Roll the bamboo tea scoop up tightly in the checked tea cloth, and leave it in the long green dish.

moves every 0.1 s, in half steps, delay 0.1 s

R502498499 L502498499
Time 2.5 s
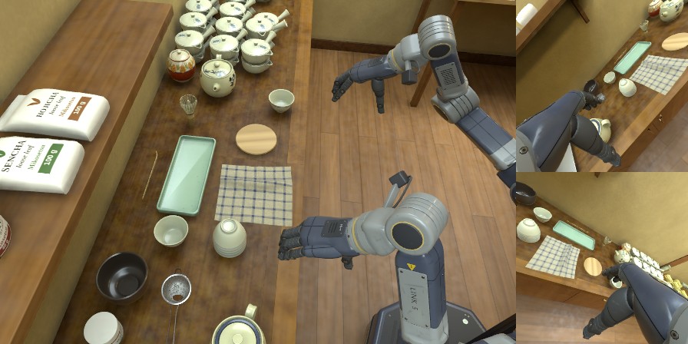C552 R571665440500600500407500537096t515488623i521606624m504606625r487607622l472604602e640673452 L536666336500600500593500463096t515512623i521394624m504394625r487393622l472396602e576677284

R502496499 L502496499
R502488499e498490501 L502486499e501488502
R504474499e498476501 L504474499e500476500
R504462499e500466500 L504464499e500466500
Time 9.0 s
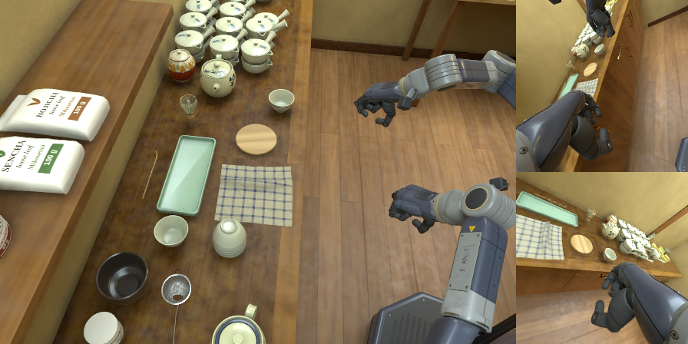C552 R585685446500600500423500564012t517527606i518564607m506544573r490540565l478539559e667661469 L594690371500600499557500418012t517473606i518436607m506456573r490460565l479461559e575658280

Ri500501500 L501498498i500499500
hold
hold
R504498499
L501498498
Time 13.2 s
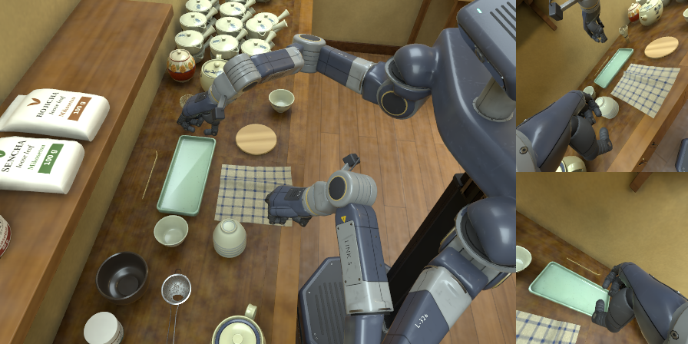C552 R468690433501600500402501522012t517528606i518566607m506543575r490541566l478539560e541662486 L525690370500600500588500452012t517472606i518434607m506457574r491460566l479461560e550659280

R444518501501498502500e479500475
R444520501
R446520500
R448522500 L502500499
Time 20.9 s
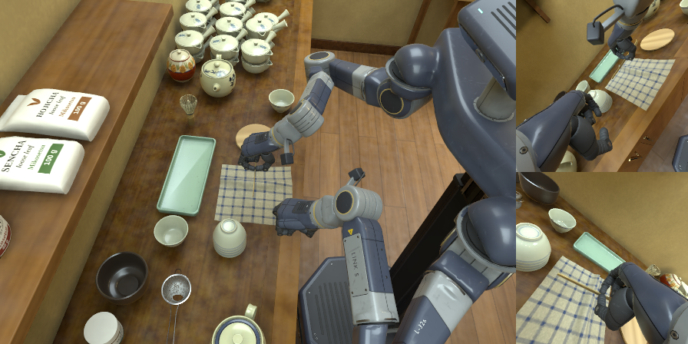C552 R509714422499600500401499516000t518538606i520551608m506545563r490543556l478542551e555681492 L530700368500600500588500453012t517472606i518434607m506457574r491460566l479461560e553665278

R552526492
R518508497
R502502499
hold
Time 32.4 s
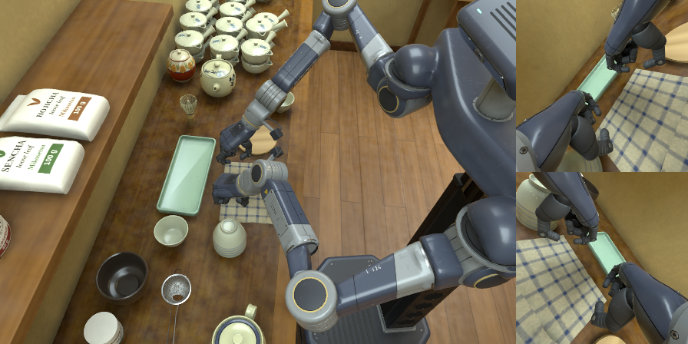C552 R491728440500600500409500459016t517525606i517568608m507543574r490540566l479539559e562636501 L490728405500600500588500453015t518474607i517432608m507456574r490459566l479461559e534674316

R469544500492500500500 L471544502494500500500
R482534501 L483534498496500501500
R494526500 L495526497
R501520498e491516496 L501520498e502504506
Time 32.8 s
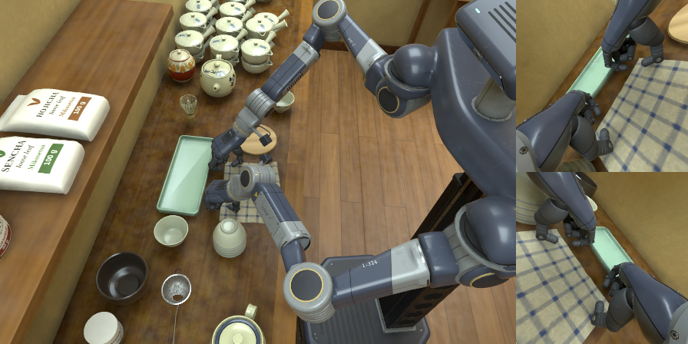C552 R485737441500600495409498459016t517525606i517568608m507543574r490540566l479539559e558644500 L485737406500600495588497453015t518474607i517432608m507456574r490459566l479461559e534677321

R503512497 L504512499
hold
L502504499
Rt501503501i500496500 Lt500496500i500503501
Rt501504501i500495500 Lt500495500i500504501
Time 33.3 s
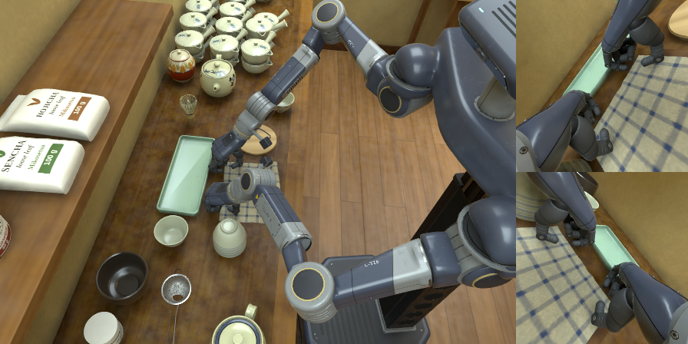C552 R485738441500600495409498459015t517526605i517568608m507543574r490540566l479539559e557646500 L485738406499600495588498453015t517474606i518432607m507456574r490459566l479461559e535677321

hold
Rt501503501i501495500 Li500504501
Ri501495500 Li500504501
Lt500499500i500504501
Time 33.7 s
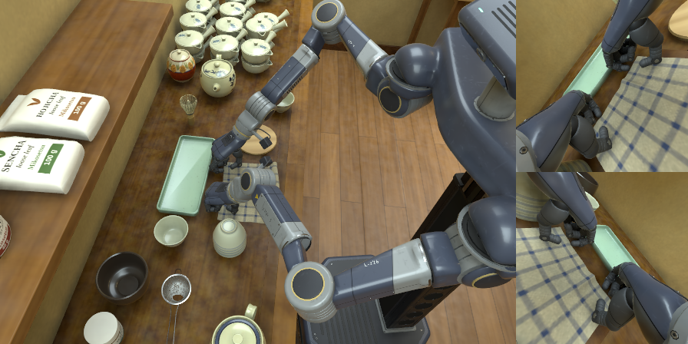C552 R485738440500600495409498459009t517529605i518563608m507543574r490540566l479539559e557646500 L485738406499600495588498453009t517470606i518436607m507456574r490459566l479461559e535677321

Rt500502501i500495500 Lt500498500i500504500
Rt500503501i500496500 Lt500497500i500505500
Rt500503501i500496500 Lt500497500
Rt500503501i500496500 Lt500497500i500504501
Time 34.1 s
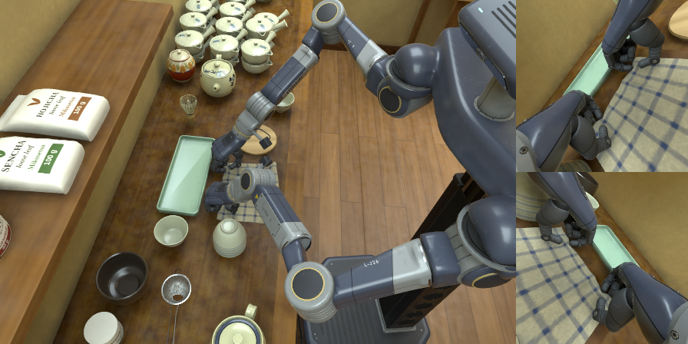C552 R485739440500600495409498459003t517532605i518558607m507543574r490540566l479539559e557646500 L484738406499600495588498453005t517468606i518440607m507456574r490459566l479461559e535677321

Rt500503501i500496500 Lt500497500i500504501
Rt500503501i500496500 Lt500497500i500504501
Rt500503501i500496500 Lt500497500i500505500
Rt500503501i500496500 Lt500497500i500504500
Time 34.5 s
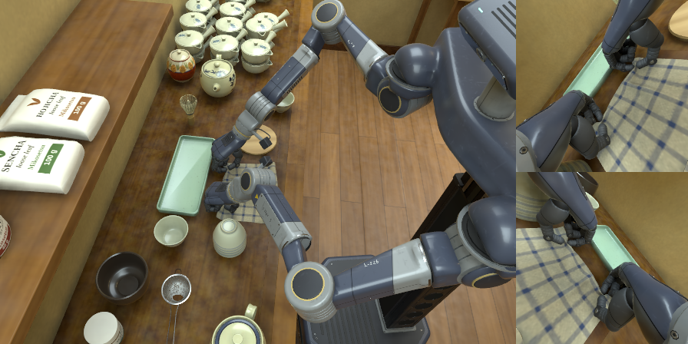C552 R485739440500600495409498459000t517536605i519553607m507543574r490540566l479539559e557646500 L484738406499600495588498453000t517464606i519444608m507456574r490459566l479461559e535677321

Lt500497500i500504500
Rt500498501i500496499 Li500504500
Rt500499500i500499500 Lt500496500
Rt501503499i501496498m500500499r500500499 Lt500500499i501505499
Rt501508497i501493496m500500497r500500497l501500498 Lt501496498i501503498m500500499
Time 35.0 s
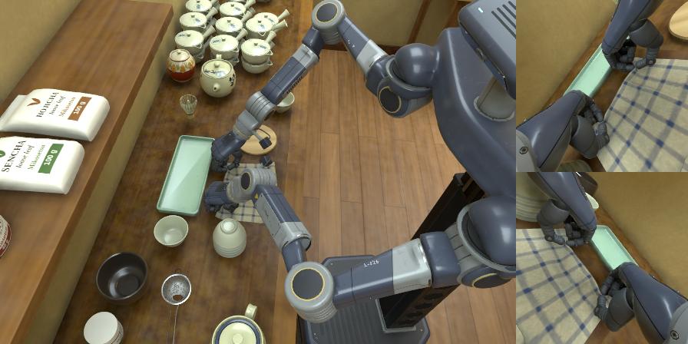C552 R485738440499600495409497459000t517537606i519552608m507543574r490541566l479539559e557646500 L484738406499600495588498453000t517463607i519447608m507456574r490459566l479461559e535677321

Rt501510496i502491495 Lt501492496i501507496m500500497r500500497l500500498
Rm500500497r500500497l501501497 Lt501489494i501509494
Rm500500497r500500497l501500497 Li502509495m500500497l500500497
Rm500500497 Lm500500497r500500497
Rm500500497r500500497l500500498 Lm500500497l501499498
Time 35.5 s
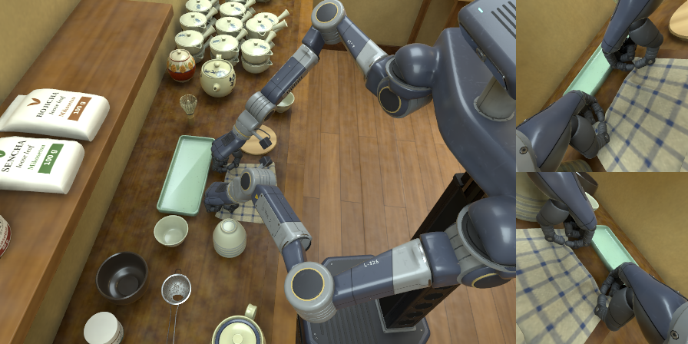C552 R485738440499600495409497459000t517538606i519552608m507544570r490540562l479539556e557646500 L484738406499600495588498453000t518462606i521448607m507456571r490459563l479460557e535677321

Rm500500497r500500497l500500498 Lm500500497r500500497l501499498
R502500499m500500497l500500498 L499500496m500500497r500500497l501499498
R490482501501500502500m500500497r500501497l500501498 L489480497499500502500m500500497l500500498
R475460501500500508500m500500497 L475458499500498506500m500500497r500499497l500500498
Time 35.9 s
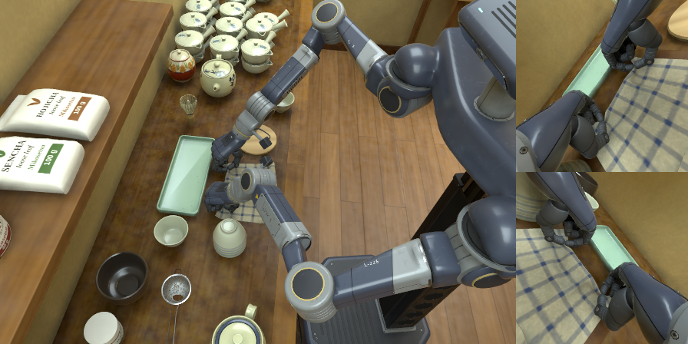C552 R485738440500600495409498459000t517538606i519552608m507544566r490540559l479539554e557646500 L485738406500600495588498453000t517462606i519448607m507456568r490459560l479460555e535677321

R469448500501500510500t501510495i502491494m500501498l500501499 L469446500501500510500m500500497l500500498
R473450499500500508500r499501499l500501499 L473448499501500510500r500499498l500499498
R485468498m500501499 L485468498m500499498r500499498
R495488497501500502500r499501499l500501499 Ll500499499
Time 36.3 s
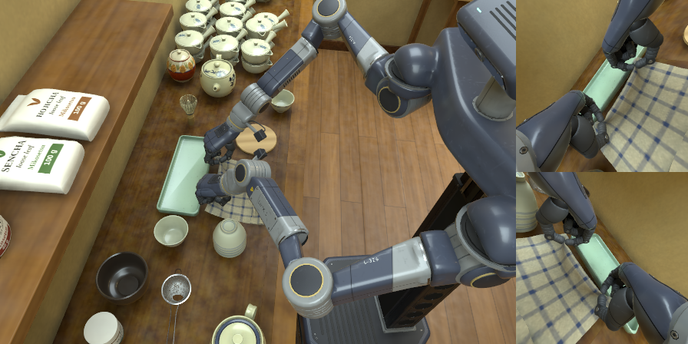C552 R478729441494600495409492459000t517538606i519551608m507544563r490541557l479540552e557641499 L478728406494600495588503453000t517462606i519448607m507456564r490459557l479459552e533673322

Rr500501499l500501499 L502498499r499499499
Lr499499499
R504500499
Rr500501500e495496495 Lr500499500
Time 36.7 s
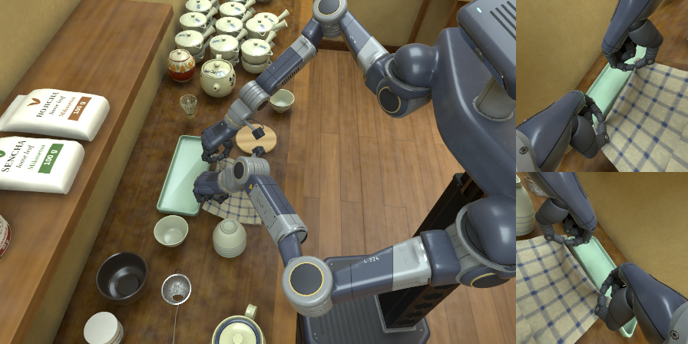C552 R477728441493600495409492459000t517538606i519551608m507545563r490542556l478542551e557640499 L477727406493600495588504453000t517462606i519448607m507455563r490458556l478458551e533672322

Le498494501
hold
hold
hold
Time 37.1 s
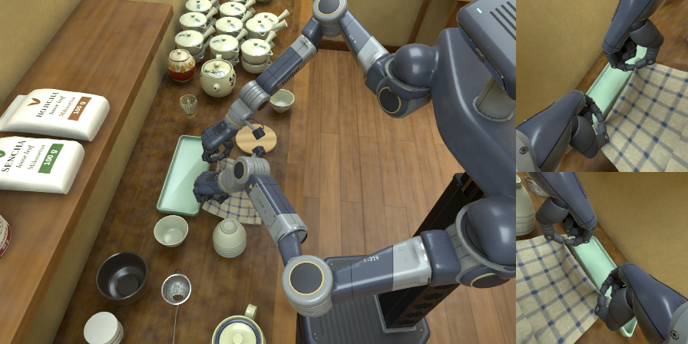C552 R478728441493600495409492459000t517538606i519551608m507545563r490543556l478542551e556640499 L477727406493600495588504453000t517462606i519448607m507455563r490457556l478458551e533671322

hold
R503498497
R503498495
hold
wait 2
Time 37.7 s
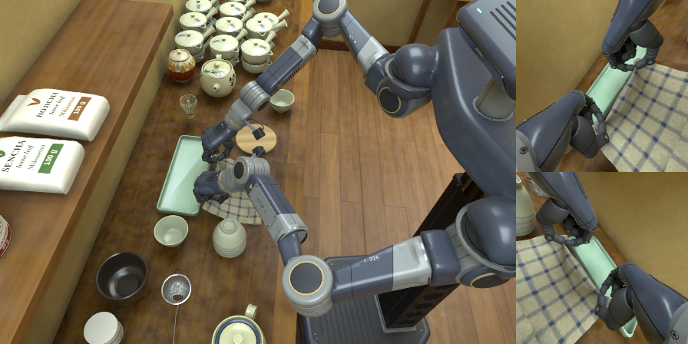C552 R478728441493600495409492459000t517538606i519551608m507545563r490543556l478542551e556640498 L477727406493600495588504453000t517462606i519448607m507455563r490457556l478458551e533671322

R531468498499500504500 L530466496499500504500
R557438497500500508500 L559436496500500508500
R571428495501500510500 L574426497501500510500
R575436494501500510500 L578432495501500510500e497472482
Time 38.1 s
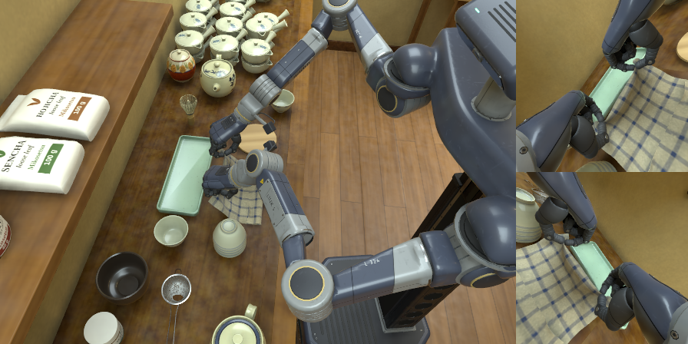C552 R485719440489599495409488459000t517538606i519551608m507545563r490543556l478542551e563636502 L485719406489599495588507453000t517462606i519448607m507455563r490457556l478458551e533670319

R581452494501500510500e583508529 L583448494501500510500e498476486
R588468495501500510500 L592466494499500511500e499488490
R592486496501500510500 L598484494499500511500e500500500
R596502495501500510500 L600500496499500513500e499508511
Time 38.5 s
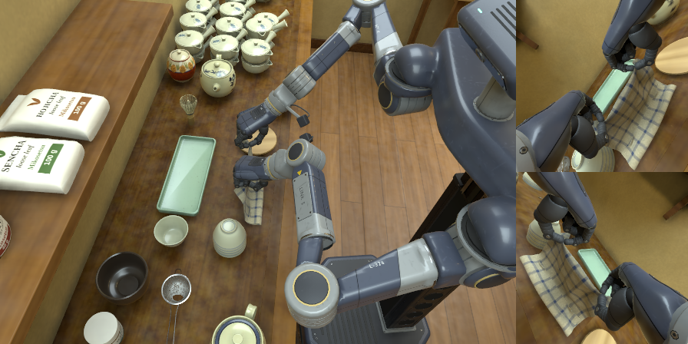C552 R503710440480598496411480459000t517538606i519551608m507545563r490543556l478542551e583637508 L504708405480598496587515453000t517462606i519448607m507455563r490457556l478458551e533665315

R594518495499500511500 L598518496499500511500e499518519
R588530497501500510500 L592530496500500508500e501524527
R569534494500498508500 L574536497500500508500e501524527
R548536495501498504500e555524487 L553540496e502524524
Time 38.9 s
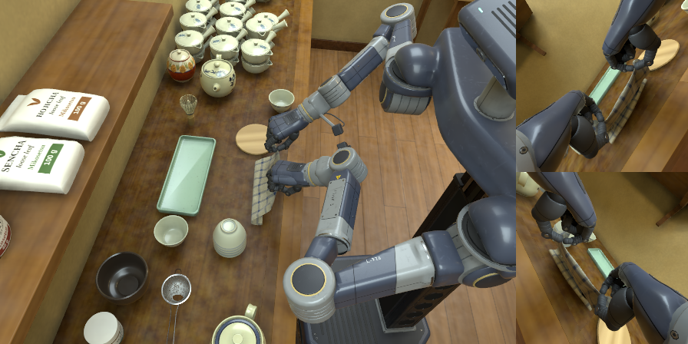C552 R523714439472596496413473460000t517538606i519551608m507545563r490543556l478542551e608653510 L524713404472596496585523453000t517462606i519448607m507455563r490457556l478458551e533669319

R541538497501500502500e514476498 L543540497499500502500e499514513
R541546497e494464502 L541546497e506528521
R543556497e490484503 L543558497e509540518
R534558497501498496500e490510503 L536564496499498496500e511540511
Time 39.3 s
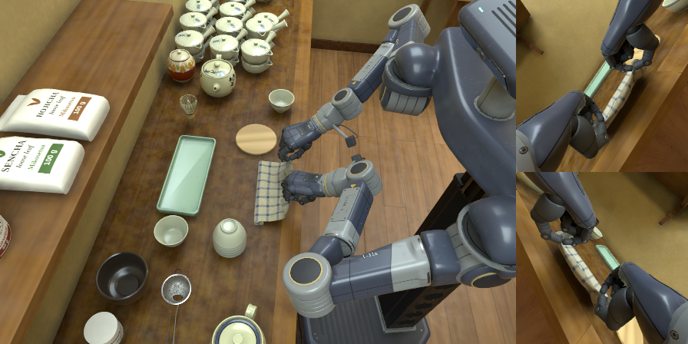C552 R532724439470595496413471460000t517538606i519551608m507545563r490543556l478542551e615653508 L533723404471595496585524453000t517462606i519448607m507455563r490457556l478458551e533674324

R524558498500498494500e492528500 L527562499500500494500e511532503
R516544498500500494500t501507496i501493495m499500501r500500501l500500501e492524500 L516546498500500494500t501492496i501506496m500500501r500500501e508520498
R508518498t501500499i500502498m499499505r500499502l501498503e492510500 L505518496t501500498i500498498m500500502r500500503l500501501
Rt500493501i499511500m499499509r500498505l501497505e496500501 Lt501507500i499490500m499501506r500501505l500501505
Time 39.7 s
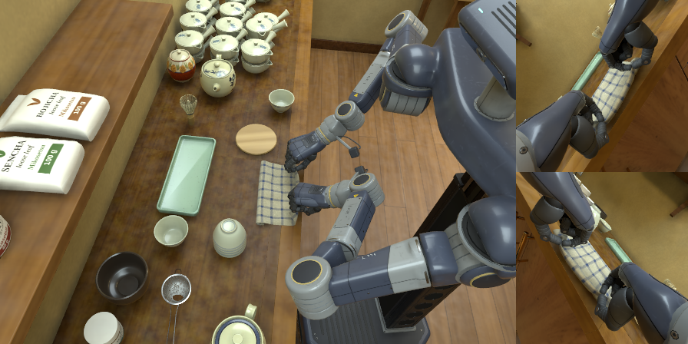C552 R536735438474597496412475459000t517538606i519552608m506545563r490543556l478542551e614657508 L538735404474596495586521453000t517462606i519448607m507455563r490457556l478458551e536681325

Rt500491502i498513500m500499509r500498508l501498507 Lt500510502i498488501m499501510r500502505l501502507
Rt500490503i499512501 Lt500510503i498489502r500501504
Rt500496500i499505500m500500503r500499505l500500504 Lt500505501m500500505
Rm500500502r500500502 Lt500501499i500498500m500500502r500500502l500500502
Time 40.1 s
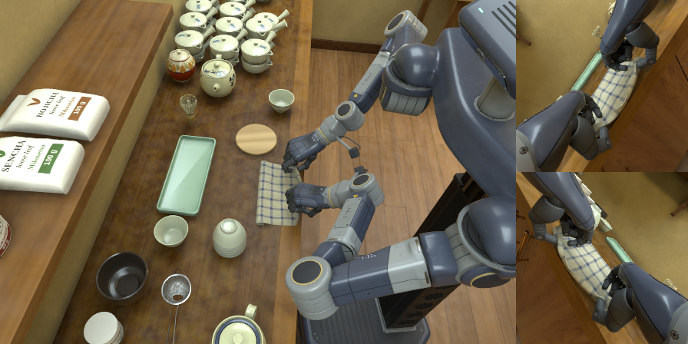C552 R536735438474597496412475459010t518529608i518565608m506543573r490541564l479539558e614657508 L538735404474596495586521453010t517471608i517435608m506456573r490459562l479460558e536681325

Rt500500499 Lt500500499r500500502
R504484499499500496500t499491501i499509500 L501484498500500494500t499508499i499492499r500500502
R510464499498500486500t498489501i499511500 L499462498500500485500t498511501i498489499r500500502
R496460499501500479500 L481458499499500482500r500501501
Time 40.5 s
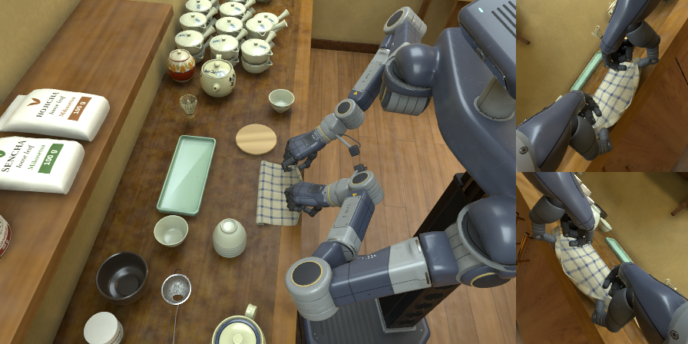C552 R537732439477597495412477459017t517525607i517569608m506543574r490541566l478539559e613655509 L538732404478597495587518453016t517475606i517431608m506456574r490459564l478460559e536681325

R465468499501500479500t499495499 L452468500499500480500t499505500r500501501
R444480499500500484500 L430482500501500481500i500499500e497474466
R458490499500500492500 L419492501500500485500e497476472
L440496500500500492500e499488482
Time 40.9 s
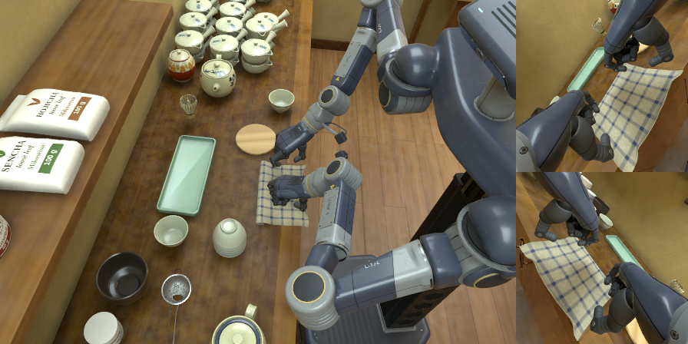C552 R529727439491599495409490459027t516518607i516576608m506543574r490541566l478539559e590633508 L526727404492600495588505453027t516482607i516424607m506456574r490460566l478460559e535676318

L479496499501500496500e500496492
L502498499
R503498497
hold
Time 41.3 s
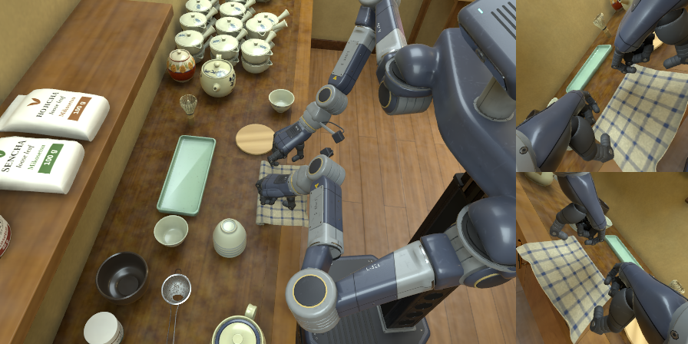C552 R529726439491599495409490459028t516517607i516576608m506543574r490541566l478539559e588631507 L521726404495600495588502453027t516482607i516424607m506456574r490460566l478460559e534674316

hold
hold
R502498499 L501500498
hold
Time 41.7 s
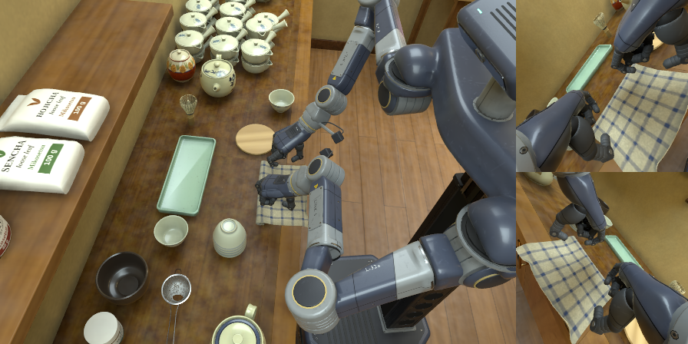C552 R529727439491599495409490459028t516517607i516576608m506543574r490541566l478539559e587631507 L521726404495600495588502453027t516482607i516424607m506456574r490460566l478460559e535674316

R499500498
hold
hold
R468512488502500493500e442502491 L475518492507502496500
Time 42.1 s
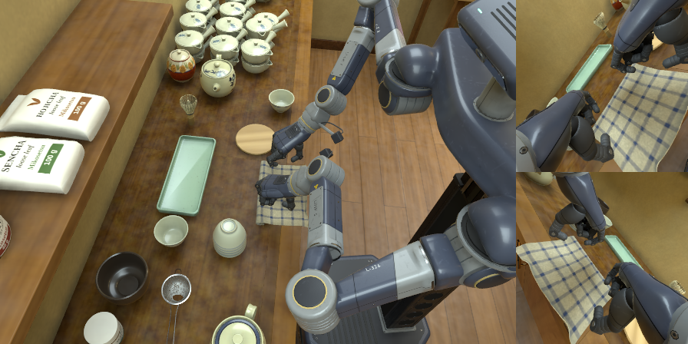C552 R528727439491599495409490459028t516517607i516576608m506543574r490541566l478539559e587632507 L521727404495600495588502453027t516482607i516424607m506456574r490460566l478460559e535674316

R434526479503498489500e395510479 L453536486512504492500
R427532474503498489500e395512473 L454540483511504495500
R442534478504498491500e423522477 L472534489508502498500
R472534489e461536492 L493532496
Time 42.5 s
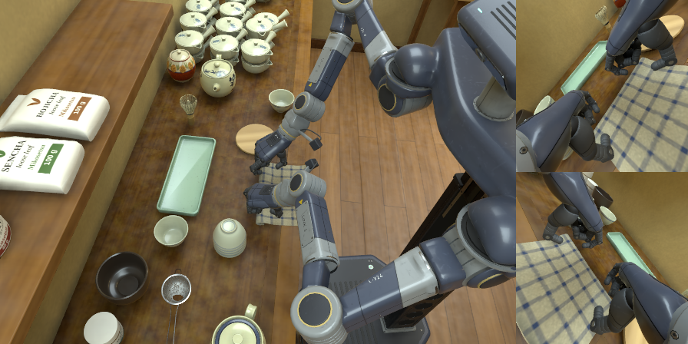C552 R516733435499600497409498458028t516517607i516576608m506543574r490541566l478539559e570633504 L512734402499600501587501451027t516482607i516424607m506456574r490460566l478460559e537677310

R495530497e486540504 L502526499502500499500
R504518501 L504514501
L504504499
hold
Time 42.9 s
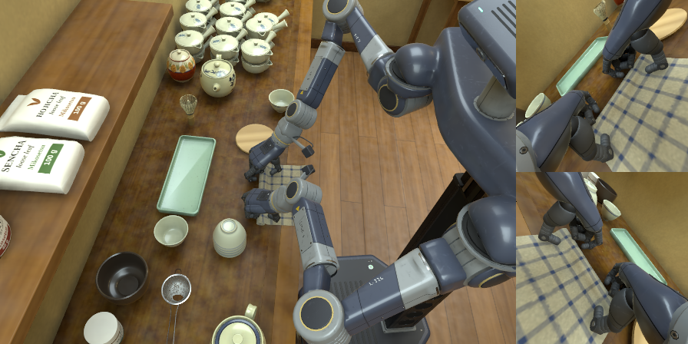C552 R514738434500600498409499458027t516518606i516576608m506543574r490541566l478539559e565640503 L512738402500600503587501451027t515482606i516424607m506456574r490460566l478460559e539680309

Rt501504500i500496500 Lt501496500i500504500
Rt501505500i500495500 Lt501496500i500505500
R502502499i500495500 Lt501496500
Ri501495500 Lt501497500i501505500
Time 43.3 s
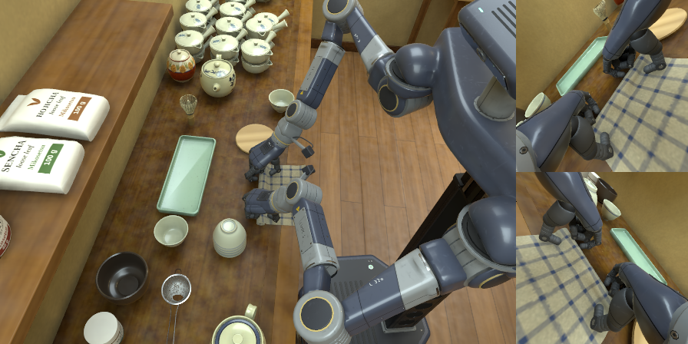C552 R513738434500600498409499458022t516521606i517573608m506543574r490541566l478539559e565640503 L512738402500600503587501451022t516479606i517428607m506456574r490460566l478460559e539680309

Ri501495500 Li501505500
Ri501495500
Rt500497500i501495500 Lt500504501i500505501
Ri500495500 Li500504501
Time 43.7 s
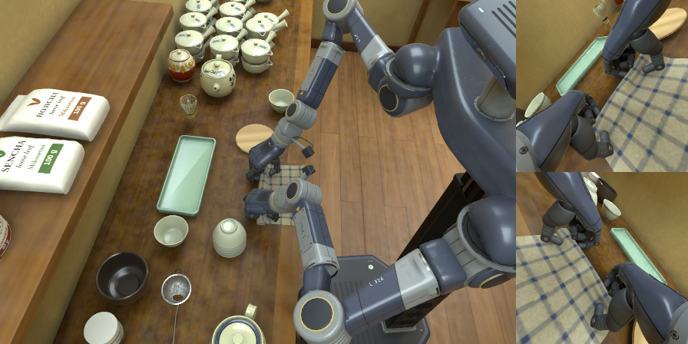C552 R513738434500600498409499458018t517522606i518567608m506543574r490541566l478539559e565640503 L512738402500600503587501451018t517477606i518433607m506456574r490460566l478460559e539680309

Ri500495500 Li500505500
Ri500495500 L501502498i501505500
Ri501495500 Li501505500
Ri501495500 Li501505500
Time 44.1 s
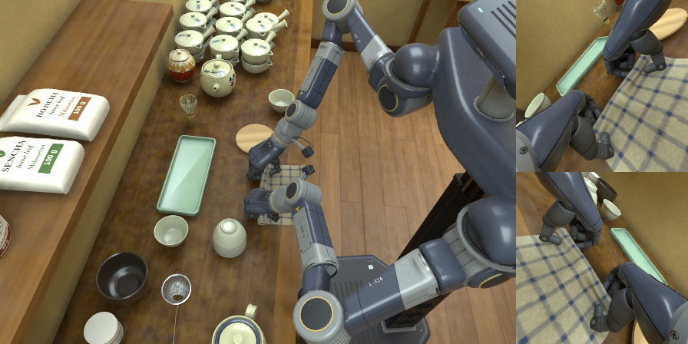C552 R513738434500600498409499458017t516520606i518561608m506543574r490541566l478539559e565640503 L512738402500600503587501451018t516480606i518438608m506457574r490460566l478460559e539680309

Rt500500501i500499499 Lt500499500i500501499
Rt500503500i500498499m500500497r500500498l501500498 Lt500497499i500503498m500500498r500500499l501500499
Rr500500497 Lt500496500m500500497r500500497l501500497
Rt500503500m500500497l501500497
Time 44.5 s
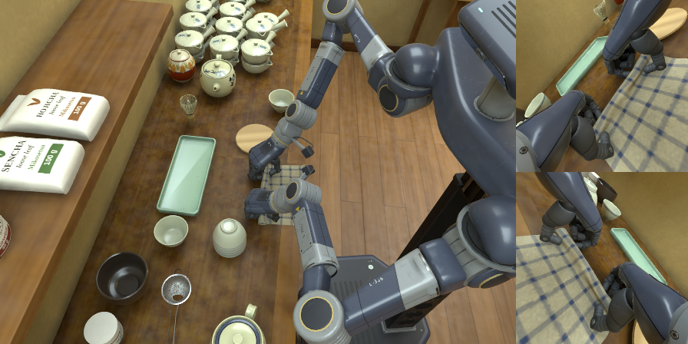C552 R513738434500600498409499458015t516521606i518558607m506544573r490541565l479539559e565640503 L512738402500600503587501451014t516478605i518442607m506457573r490460565l479460559e539680309

Rt500503500i500498500m500500497r500500497 Lt500498500i500502500m500500497r500500497
Rm500500497r500500497l500500498 Lt500498500i500502500m500500497r500500497l500500498
Ri500498500m500500497l500501498 Lm500500497l500500498
Rt501502500i501497499m500500497r500501498 Li500502500m500500497r500499498l500500498
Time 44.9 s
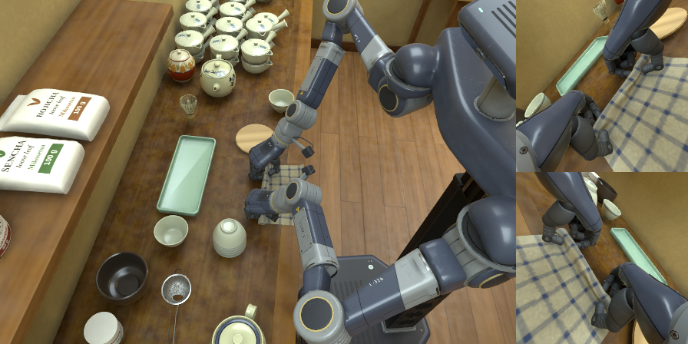C552 R513738434500600498409499458010t516525605i519556607m506544569r490541561l479539556e565640503 L512739402500600503587501451010t516475605i519444607m506456569r490460561l479460556e539680309

Rl500501498 Lt501498500i500502500r500499498l500499498
Rr500501498 Lm500499498
Rt500502500i500498500 Li500502500r500499499
Lt500498501
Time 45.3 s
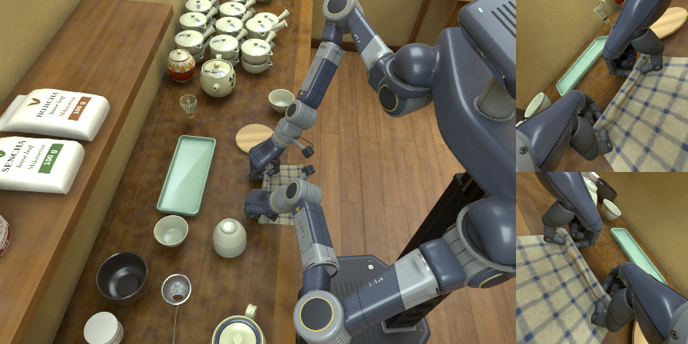C552 R513738434500600498409499458008t517526605i519554607m506544567r490542559l479540554e565640503 L512739402500600503587501451007t517473605i519446607m506456567r490459559l479459554e539680309

Li500502500
Rt500501500i500497499 Lt500498500
Rt500502500 Lt500498500i500503499
Rt500501500r500500501
